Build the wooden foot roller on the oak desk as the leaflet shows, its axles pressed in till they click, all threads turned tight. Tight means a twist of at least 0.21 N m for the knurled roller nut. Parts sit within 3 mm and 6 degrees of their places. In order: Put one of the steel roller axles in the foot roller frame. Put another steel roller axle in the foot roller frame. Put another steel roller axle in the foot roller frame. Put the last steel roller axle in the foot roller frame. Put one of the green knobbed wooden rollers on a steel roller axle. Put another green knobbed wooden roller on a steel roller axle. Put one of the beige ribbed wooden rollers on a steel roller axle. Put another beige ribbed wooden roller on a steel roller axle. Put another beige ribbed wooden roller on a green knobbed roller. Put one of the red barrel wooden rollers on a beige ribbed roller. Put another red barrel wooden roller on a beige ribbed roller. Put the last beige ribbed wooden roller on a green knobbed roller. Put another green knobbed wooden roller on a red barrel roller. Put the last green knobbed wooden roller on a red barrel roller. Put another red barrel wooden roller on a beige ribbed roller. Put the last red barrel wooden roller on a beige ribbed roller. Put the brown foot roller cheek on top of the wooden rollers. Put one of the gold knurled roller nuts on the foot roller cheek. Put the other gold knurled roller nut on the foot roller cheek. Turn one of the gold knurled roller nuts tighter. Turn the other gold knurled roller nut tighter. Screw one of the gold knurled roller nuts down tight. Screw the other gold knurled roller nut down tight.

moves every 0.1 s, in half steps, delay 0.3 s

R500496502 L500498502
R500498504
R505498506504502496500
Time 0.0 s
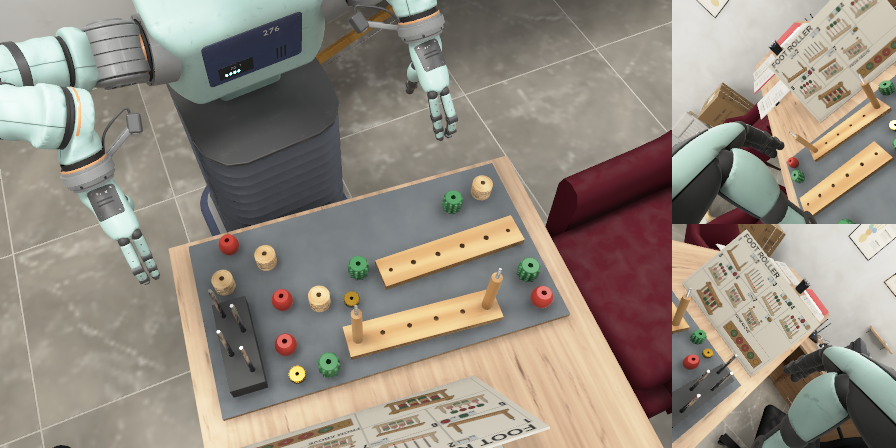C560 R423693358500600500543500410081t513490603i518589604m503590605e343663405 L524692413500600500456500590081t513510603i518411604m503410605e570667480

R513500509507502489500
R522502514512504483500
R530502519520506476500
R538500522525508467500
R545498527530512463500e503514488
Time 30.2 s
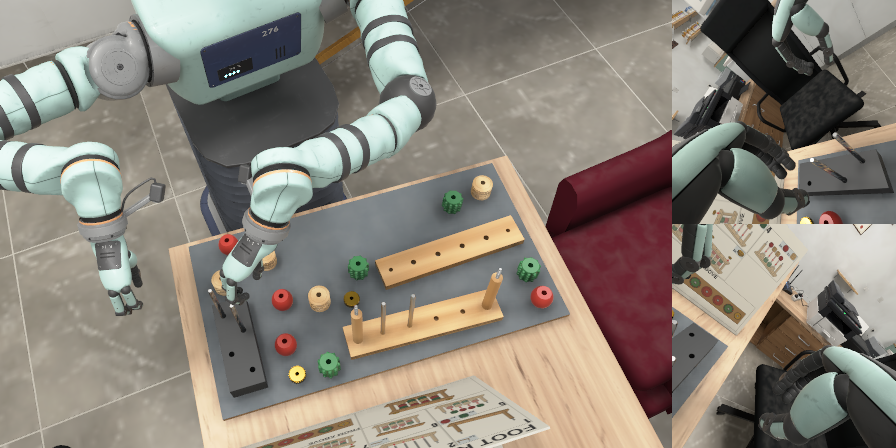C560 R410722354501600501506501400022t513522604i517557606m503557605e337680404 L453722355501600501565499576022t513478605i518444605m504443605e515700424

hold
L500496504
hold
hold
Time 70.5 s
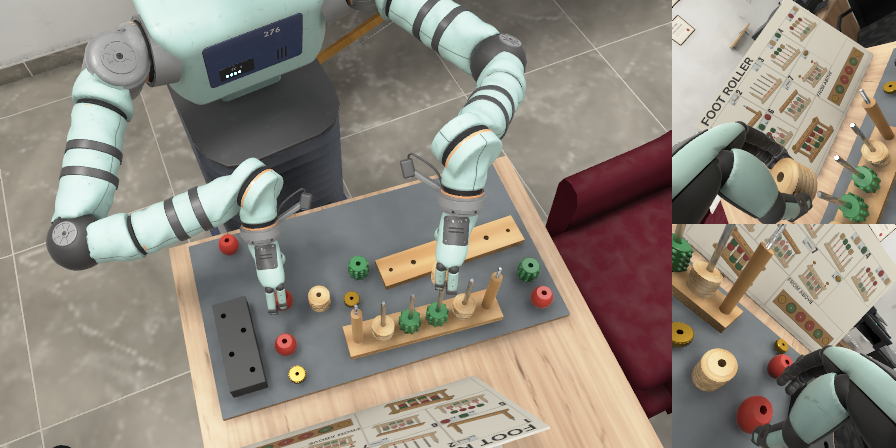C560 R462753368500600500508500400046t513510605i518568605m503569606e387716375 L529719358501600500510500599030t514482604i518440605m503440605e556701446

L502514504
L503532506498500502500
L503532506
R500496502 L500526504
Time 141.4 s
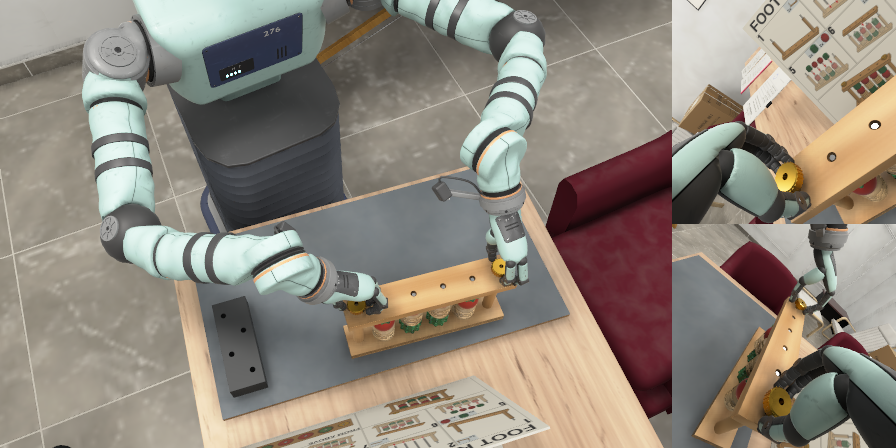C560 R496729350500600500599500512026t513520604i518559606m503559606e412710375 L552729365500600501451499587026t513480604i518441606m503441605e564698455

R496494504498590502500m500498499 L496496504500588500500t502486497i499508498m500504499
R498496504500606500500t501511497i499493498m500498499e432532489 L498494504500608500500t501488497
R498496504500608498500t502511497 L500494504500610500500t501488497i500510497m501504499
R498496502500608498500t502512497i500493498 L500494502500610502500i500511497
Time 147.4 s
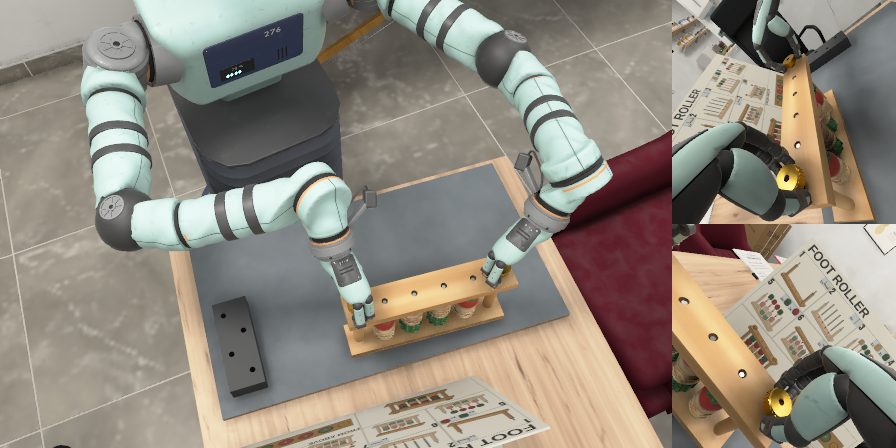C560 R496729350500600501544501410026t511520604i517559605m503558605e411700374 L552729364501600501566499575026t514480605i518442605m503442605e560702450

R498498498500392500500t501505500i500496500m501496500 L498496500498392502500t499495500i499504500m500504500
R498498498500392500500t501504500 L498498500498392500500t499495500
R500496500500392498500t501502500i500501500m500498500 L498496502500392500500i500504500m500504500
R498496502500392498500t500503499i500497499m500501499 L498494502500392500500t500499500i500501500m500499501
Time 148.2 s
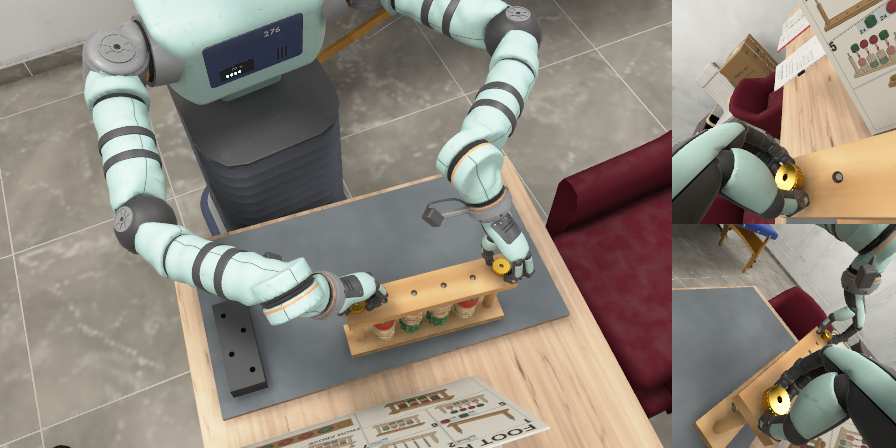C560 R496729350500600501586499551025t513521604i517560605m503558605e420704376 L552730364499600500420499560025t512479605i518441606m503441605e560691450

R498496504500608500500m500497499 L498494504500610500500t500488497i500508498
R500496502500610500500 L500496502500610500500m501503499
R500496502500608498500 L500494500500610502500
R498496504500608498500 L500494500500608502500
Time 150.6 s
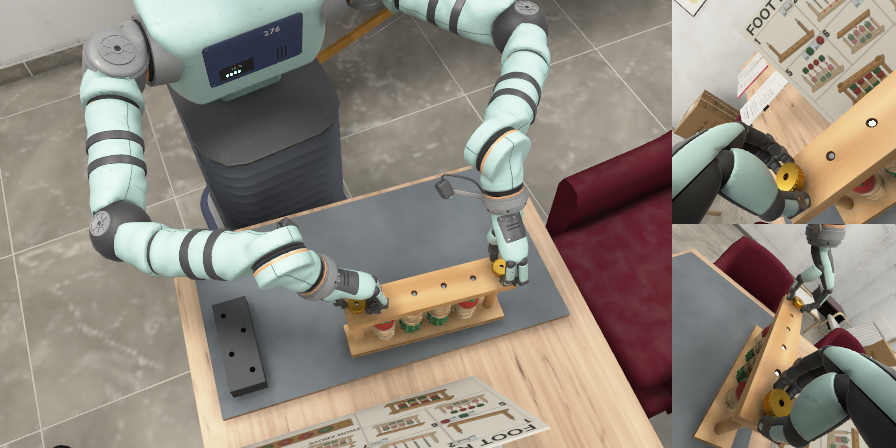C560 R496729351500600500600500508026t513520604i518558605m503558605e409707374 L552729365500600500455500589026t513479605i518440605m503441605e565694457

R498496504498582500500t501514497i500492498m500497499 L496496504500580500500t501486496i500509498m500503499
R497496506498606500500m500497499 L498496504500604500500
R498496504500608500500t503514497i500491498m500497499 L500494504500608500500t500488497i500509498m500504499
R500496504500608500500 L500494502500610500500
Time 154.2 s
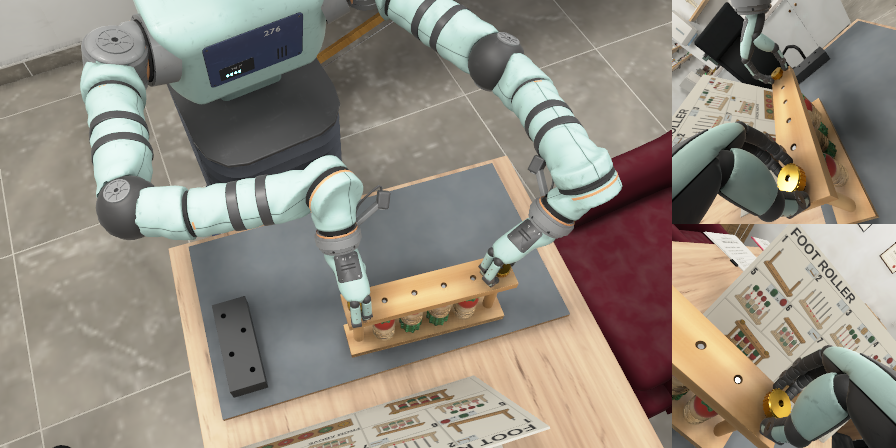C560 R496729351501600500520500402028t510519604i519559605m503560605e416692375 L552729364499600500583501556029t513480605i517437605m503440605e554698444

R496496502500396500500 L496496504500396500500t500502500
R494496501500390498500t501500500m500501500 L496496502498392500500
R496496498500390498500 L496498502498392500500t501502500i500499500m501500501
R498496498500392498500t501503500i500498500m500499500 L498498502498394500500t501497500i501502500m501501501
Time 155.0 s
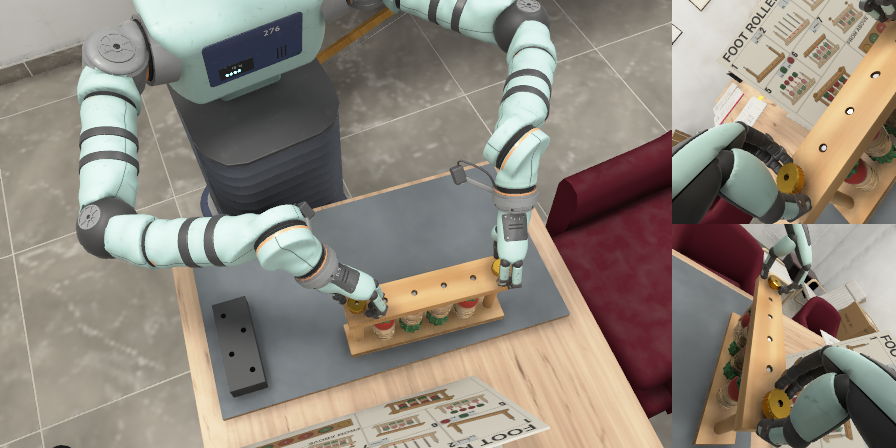C560 R496729351499600500598501479032t512517604i518561605m503562605e405704373 L552729365501600501483500598031t513482605i517439605m503438605e566695459

R498496504498476500500t500506499i500497499m499500500 L498494504500474498500t502491498i499505499m500501499
R498496504498560502500t500512497i500494498m500498499 L498496502502560500500t503486496i499507498m500502499e525514528
R498496504498600502500t500514496i500493498 L498496504502600500500t502488497i500506498
R498496504500608500500 L498496504500608500500t501488497i500508498
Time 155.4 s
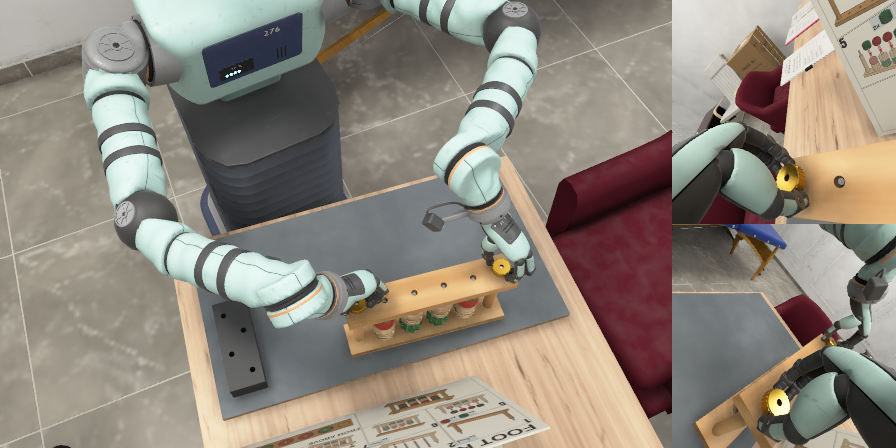C560 R496729350501600501583499556026t514520605i518558605m503558605e421702376 L552729364500600500417500556024t512479605i518442606m503443605e559688449

R500496504500608498500t503513497i499492498m500497500 L500496502500610502500
R500496502500606498500 L500496502500610502500t501488497i500511498m500505499
R500496502500606498500t504513497 L500496502498608502500
R498496502500610500500t503510498i500494499 L500494500498608500500t500490498i500508498m500503499
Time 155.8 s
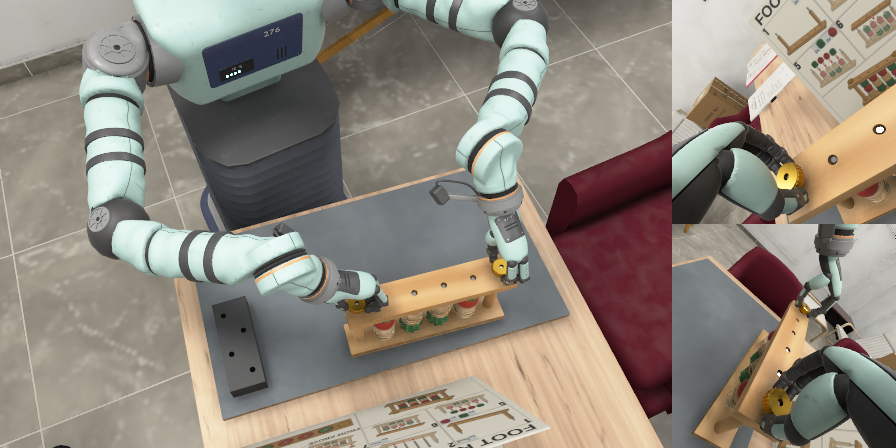C560 R496729351499600500600501496023t511522604i518557605m503557604e406704373 L552729365501600501465500594023t513477604i518441605m503442605e566692458

R498496502500610500500t501504499i500498499m500499499 L498496502500608500500t500496499i500503499m500501499
R498496502500598500500t500499500i500500499m500501500 L498496502500598500500t499500500i500499500m500499500
R498496502500526500500t500499500i500501500 L496496502500526498500t500501500i500498500m500498500
R498496502500442502500t500498500i500502500m500502500 L496496502500442498500t499501500i500498500m500497500
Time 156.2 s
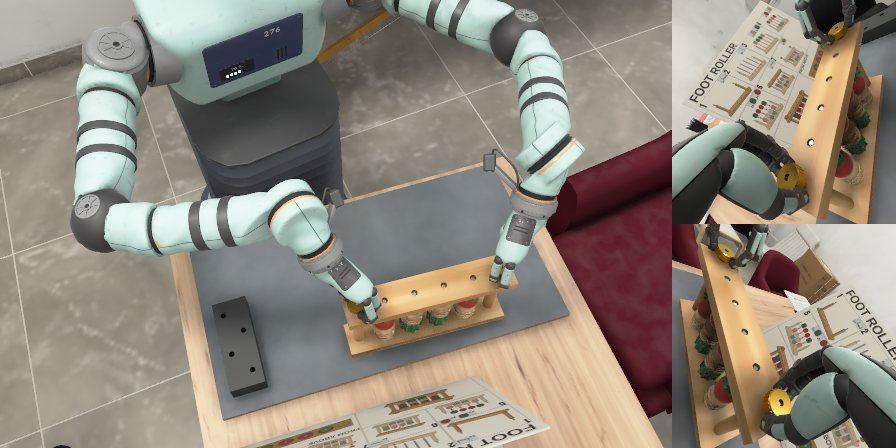C560 R496729351500600501565500424022t512522604i518557605m503557605e406696373 L552729365500600501545499589022t514478604i518442606m503444605e564699456

R496494502498400502500t500498500i500503501m500503500 L496494504500400498500t500501499i500497499m500496500
R496496500498390500500t500497500i500502500 L494494505500392498500t500502499i500497499
R496498500500390500500m500502500 L496498502500392500500t500502500i499499500
R496498498502392500500t501503500i500499500m500498500 L498498500498392500500t499499500i500501500m500502500
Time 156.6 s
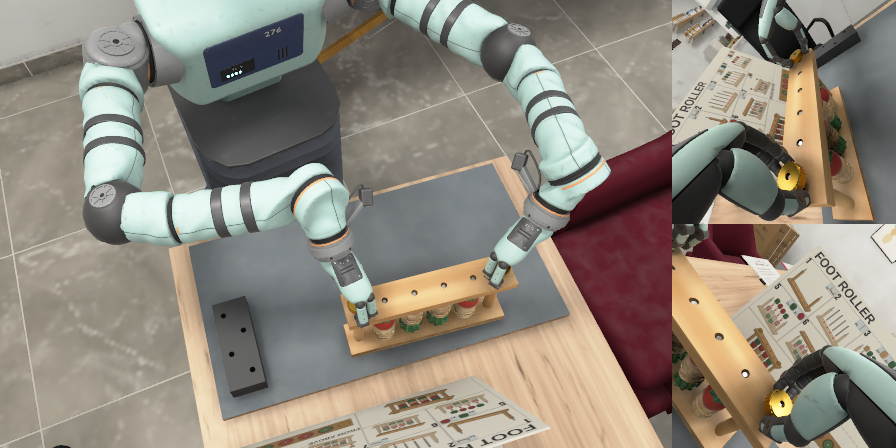C560 R496729351500600501550501413026t511520604i518558605m503558605e409694373 L553729364500600501561500579026t513479605i518440606m503442605e562700452

R498498498502392498500t501505500i500497500m500496500 L498496500498392500500t500496500i500504500m500504500
R500498500500392498500t501505500 L498496502498392500500t500496500i500504500
R500496502498392498500t501500500i500497500m500496500 L498496502500392500500t500499500i500504500m500504500
R500496504500400500500t501502499i499500500m501500500 L500496502500402500500t500501500i500499500m500499500e445468439
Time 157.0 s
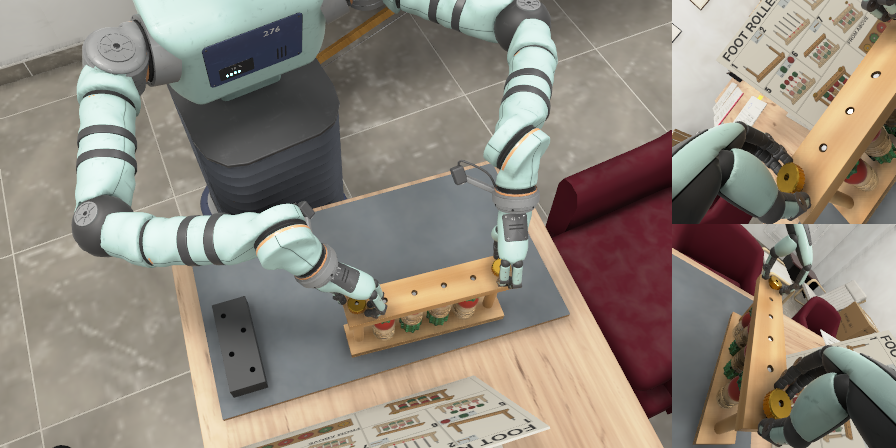C560 R496729351499600500598501479030t511518604i518560605m503560605e404702373 L552729365501600501482499598030t513481604i518438605m503439605e567693459

R498496504500474500500t500508499i499497500m501500500 L500496502500474498500t500496499i500502500m501500500
R498496504498560502500t500514497i500494499m500498499 L498494504500558500500t501490498i500505499m501502499
R496496504498600502500t501515497i500493499m500497499 L496496504502598500500t501485497i500508499m500504499
R499496506498608500500i500491498m500496499e434506489 L500496504500608500500t501488497i499507498
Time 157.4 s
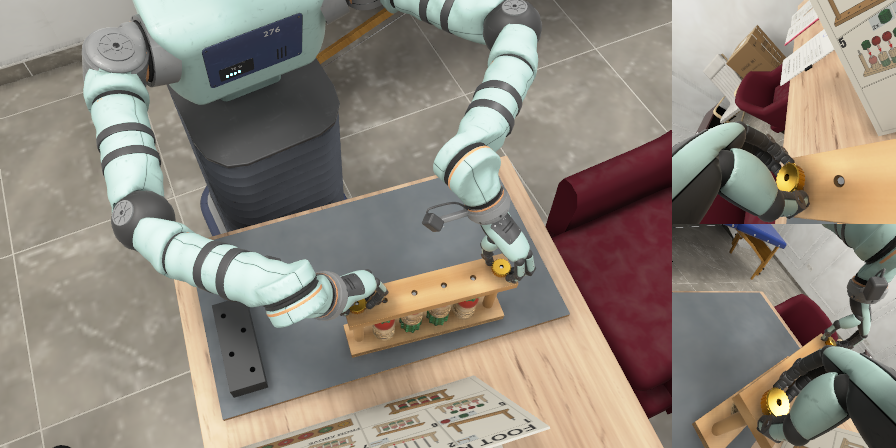C560 R496729350500600501583499556025t513519604i518558605m503556605e421701376 L552730364500600500417500556026t512480604i518441605m503443605e559686449

R500498504500608498500t504514497m500495499 L502496504500610502500t500488497i499508498m500506499
R500498504500608498500 L502496502500610502500i499509498
R500496504500608500500m500496499 L502496500500610500500
R500496502500608500500t504511497i499493498m500497499 L500496502498610502500t499490498i500507499m501504499
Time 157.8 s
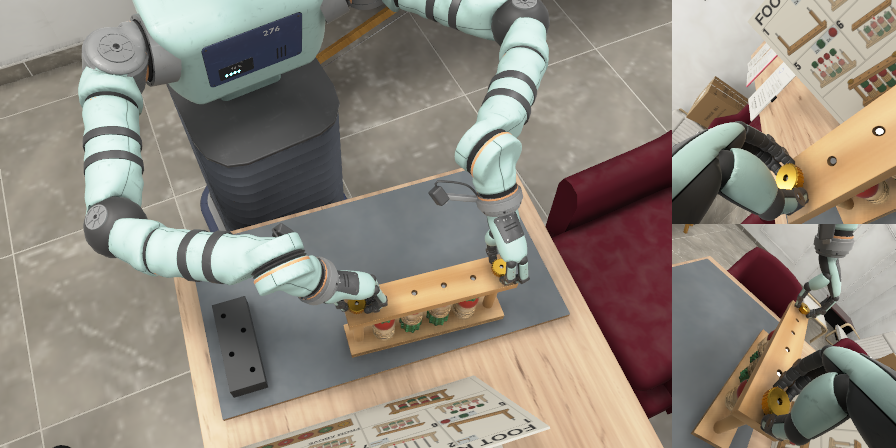C560 R496729351499600500600501497022t511522604i518558605m503556605e406703373 L552729365501600501464500593022t513477604i518442605m503442605e566691458

R500496502500608500500t501504499i500497499m500499499 L500496502498610502500t499496499i500502499m500501499
R500496502500604500500t500499500i500501500m500501500 L500496500500606502500t499500500i500499500m500499500
R500496502498566502500t500499500i500501500 L498496502500568502500t499501500i500498500m500498500
R498494500498524502500t500498500i500502500m500501500 L494496503498526502500t499502500i500499500m500497500
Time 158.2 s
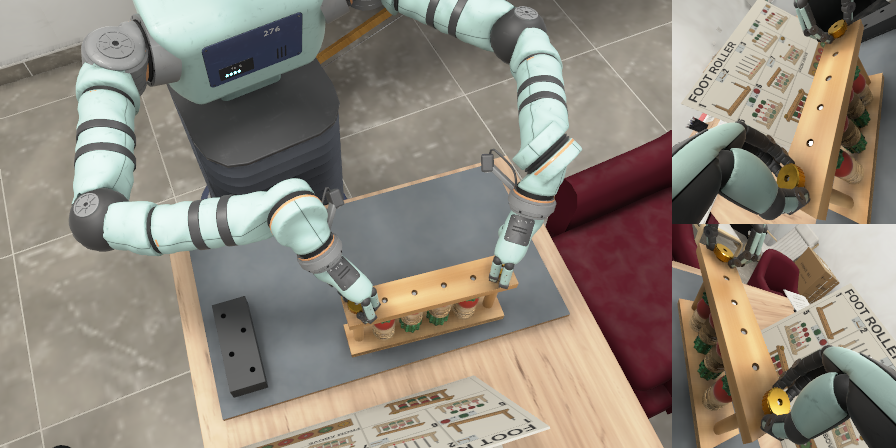C560 R496729351500600501565500424022t511522604i518557605m503556605e406695373 L552729365501600501545499589022t514477604i518442605m503444605e564698456

Rt500498500i500502500m500502500 Lt499502500i500498500m500497500
Rt501496500i500504500m500504500 Lt500502500i500498500m500497500
Ri500502500 L496496504i500499500
R498498502t501498500
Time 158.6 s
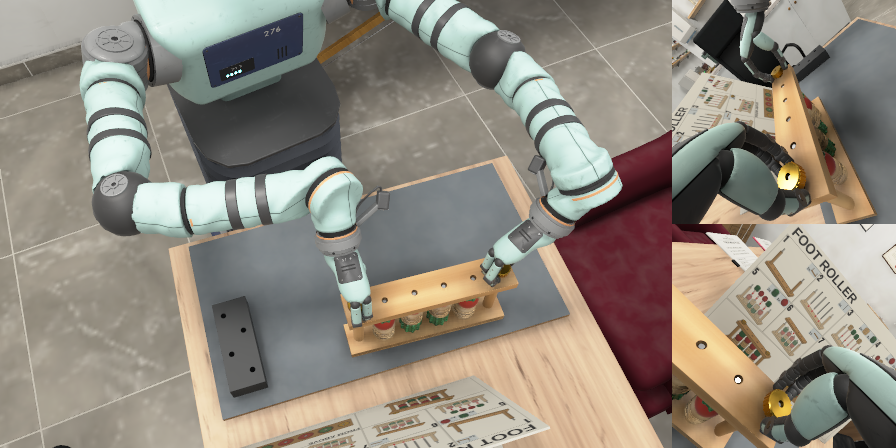C560 R496729351501600500520500402026t510520605i518559605m503558605e415689375 L553729364500600500583500555026t514479605i518440605m503441605e555697444

R498498502500480500500t501499500 L498496502500478500500t500501500m500499500
R498498502500436500500t501500500 L498496502500434498500t499502500
R498496502500402500500t501500500 L496498504500404498500
R496496502500392500500t501500500i499500500 L495496507498394500500
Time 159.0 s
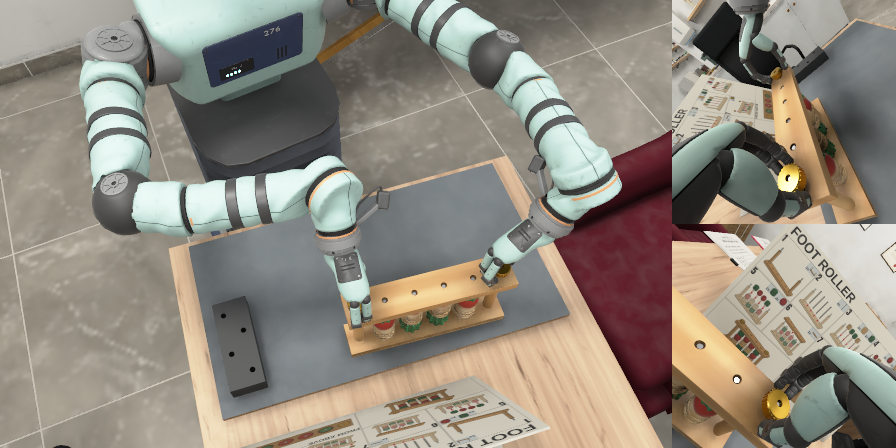C560 R496729351500600500520500402033t511516605i518562605m503561605e416689375 L552729364500600500583500555030t514481605i518438605m503439605e555697444

R496496500500392498500 L496496504498392502500
R496496498500392498500 L496496500498392502500
R498498498500392498500t500505500i500495500m501495500 L498498500500392500500t499495500i500505500m500505500
R498498500500392498500 L500498500500392500500
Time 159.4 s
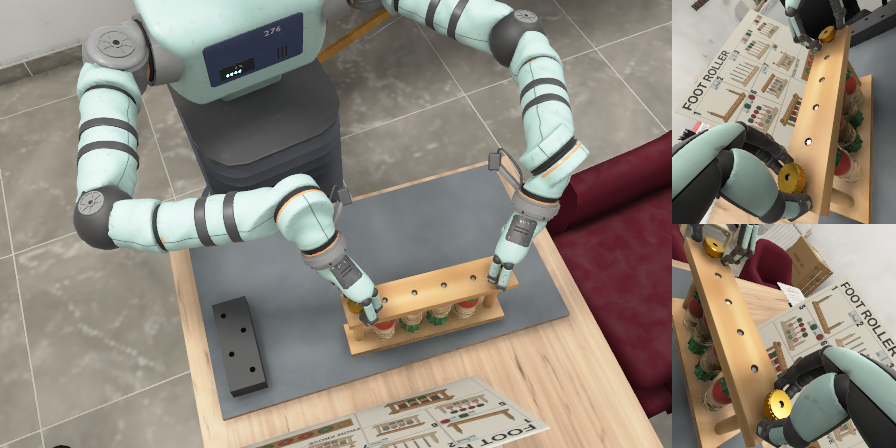C560 R496729351499600501574501433033t512516604i518562605m503562605e405697373 L552729365501600501533499594032t513483605i518438605m503438605e566697458

R498496502500392498500t500505500i500495500m500495500 L498496500498392500500t500495500i500505500m500505500e461464450
R500496502500392500500t500501500i500499500m499500500 L498494502498392500500t500498499i500502499m500500499
R500496504500432500500t501506499i500496499m500499500 L500494504500432498500t501492498i499504499m501501499
R498496504498520500500t501511497i500492498m500498499 L500494504502518498500t502488497i499507498m501502499
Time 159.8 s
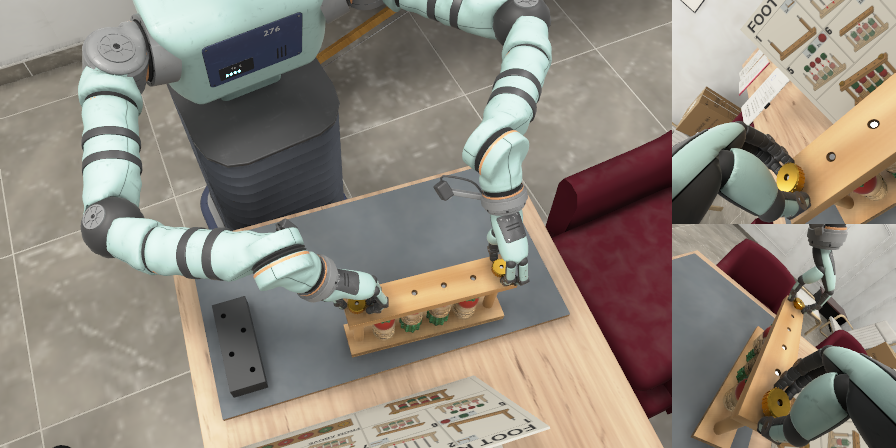C560 R496729351500600500600500510026t512519605i518559605m504558605e408703373 L552730365500600501453499588026t513480605i518441606m503441605e565690457

R498496504498586500500t501514497i500492498m500497499 L498496504502584500500t502487497i499508498m500503499
R498496504498606500500t501511497i500493498m500498499 L498496504500606500500t501487497i500509498m500504499
R498496504500608500500t502512497i499492498 L500494504500610500500
R498496504500608498500 L500496502500610502500
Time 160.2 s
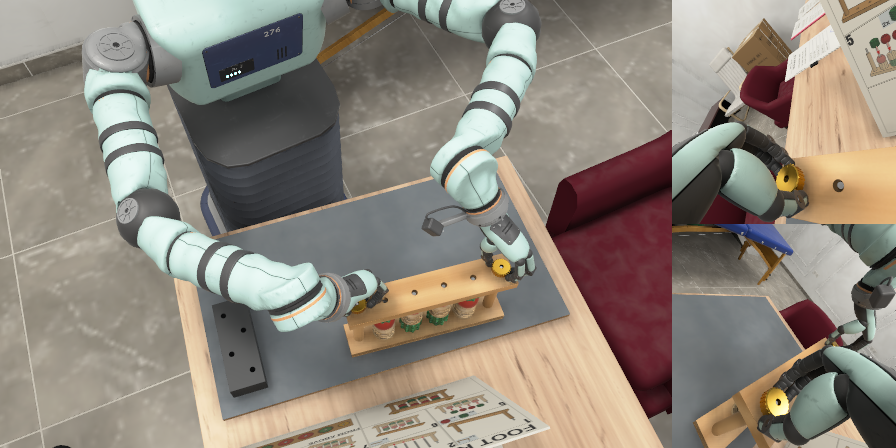C560 R496729350500600500589500546024t513521605i518557605m503556605e417702375 L552729364500600500423500564023t513479604i518442605m504443605e560686451

R500496504500608498500t503514497i499491498m500496499 L500496502498610502500
R500496502502608498500i499490498 L500494502498610502500
R500496502502608500500t502508499i500495499m500498500 L500496500500608502500t500493499i500505499m500502500
R500496502500608502500t501501500i500500499m501500500 L500496500500608500500t500499500i500501500m500501500
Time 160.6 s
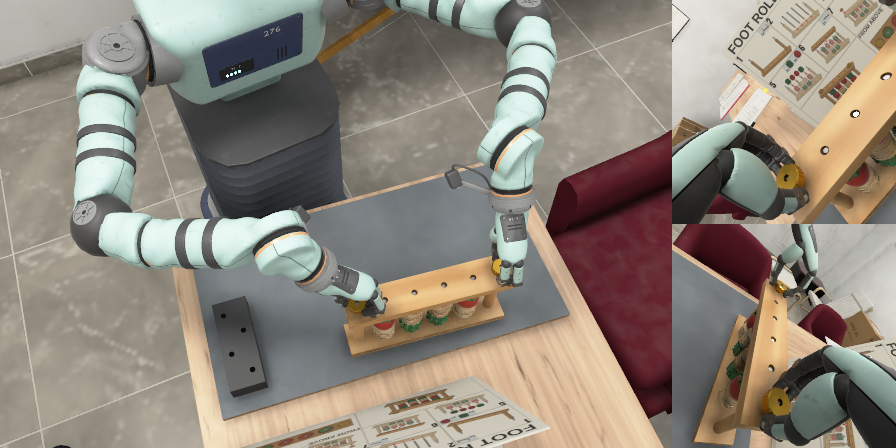C560 R496729351499600500594500466022t511522604i518557605m503556605e403699372 L552729365501600502495499600022t514477604i518443605m503443605e567693459

R498494502498568500500t500499500i500501500m500501500 L498494502498568500500t499500500i500499500m500499500
R498496502498482500500t501498500i500502500m500502500 L496496502498480500500t499501500i500499500m500498500
R498496504500416502500t501498499i500503500m500502499 L496496502500414500500t499502500i500498500m500497500
R496496502500394500500t501498500i500503500m500503500 L496496504500394500500t499502500i500498500m500496500e542478556
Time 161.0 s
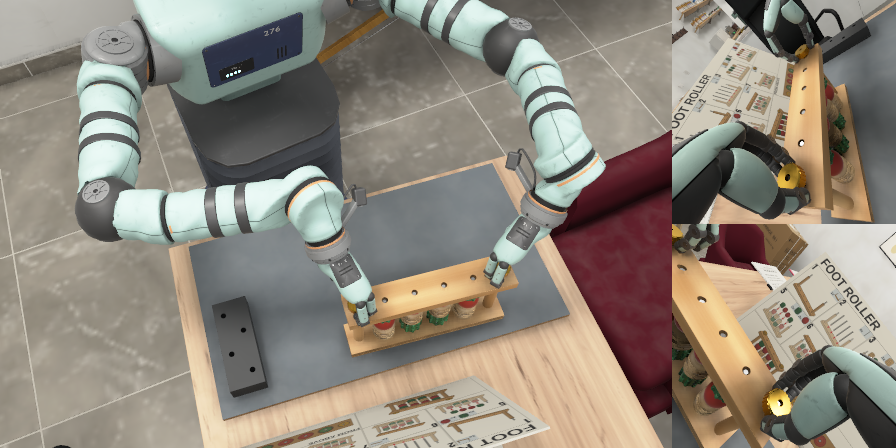C560 R496729351500600501539501408023t511521605i518557605m503556605e411689374 L553729364501600501571499571023t515478605i518442606m503443605e560698450

R496496500500390500500t500498500m500503500 L496496504500392500500t500503500i500497500
R496498498500390500500m500502500 L496496502500394500500t499503500i500498500
R498498498500392498500t501506500i500495500m500496500 L496496500498392500500t499495500i499506500m500504501
R498498500500392498500i500495500 L498496500498390500500
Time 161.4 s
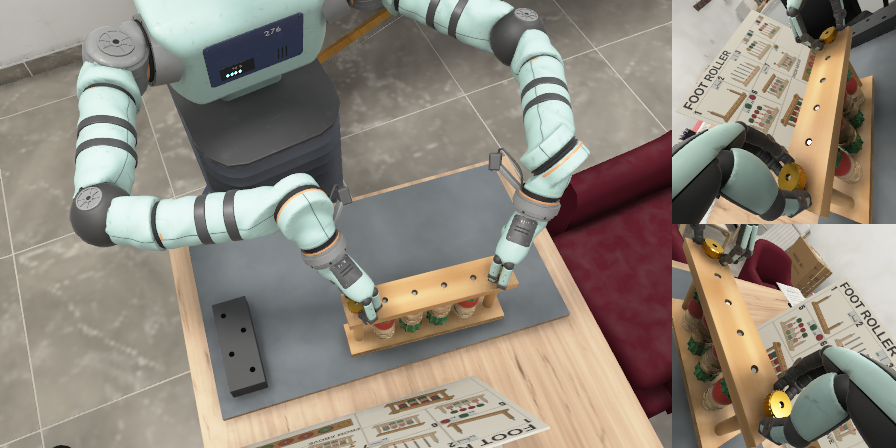C560 R496729351500600501574501433029t511518604i518560605m503559605e405695372 L553729365501600501533499594028t514481605i518440606m503440605e566696458

R498496500500392500500i500495500m500496500 L500496500498392500500m500505500
R500496502500392500500i500499500m500501500 L500496502500392500500t500496499i500503499m500500499
R500498504500432498500t501507498i499495498m500500499 L498496502500432498500t501491497i500505498m500501498
R498498504498520500500t501513496i499492497m501498499 L498496502500520498500t502486496i500508498m500502499
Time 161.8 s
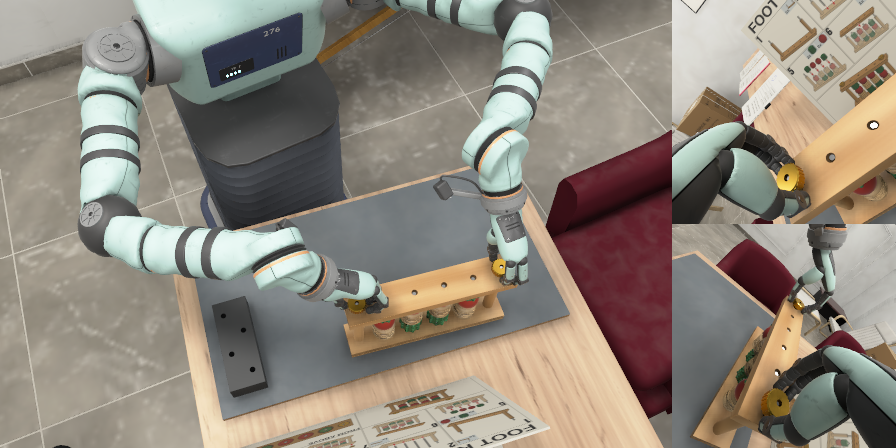C560 R496729351500600500599500510025t512520605i518558605m503558605e407702373 L552729365500600500453500588025t513479605i518441606m503441606e565687457

R498496504498586502500 L498496504502584500500t502490497i499505498m500501499
R499496506500606500500t501513496i500491498m500497499 L499494506502606500500t502490497i499506498m500502499
R498496504500608500500t502513497 L500494504500610500500t501489497i499508498m500503499
R500496504500608500500 L500494502498610502500t501489497i500510498
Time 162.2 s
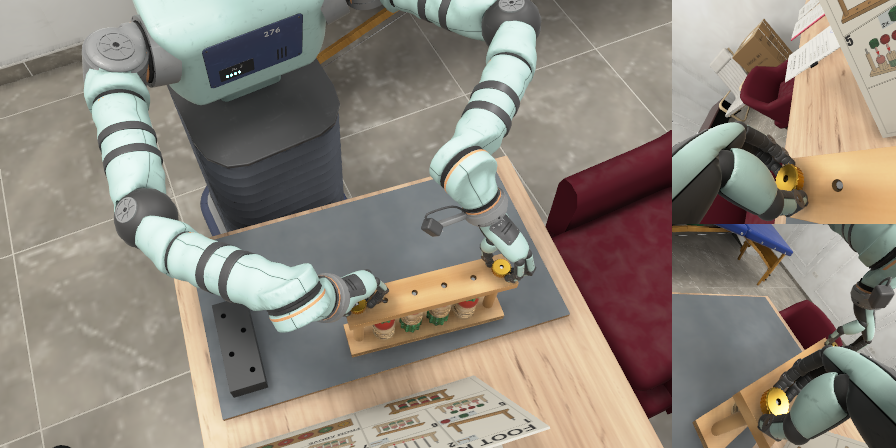C560 R496729350500600500589500546023t512522604i518558605m503557604e416701375 L552730364500600500424500565023t512478604i518443605m503442605e560685451

R500496504500608498500 L500494502498610502500m501504499
R498496504500608498500 L500494500500608502500
R498496502500608500500t503507499i500496499m500499500 L500494500500608500500t500493499i500505499m500502500
R500496502500608500500t501500500i500499500m500499500 L498494500498608500500t500499500i499500500m499500500
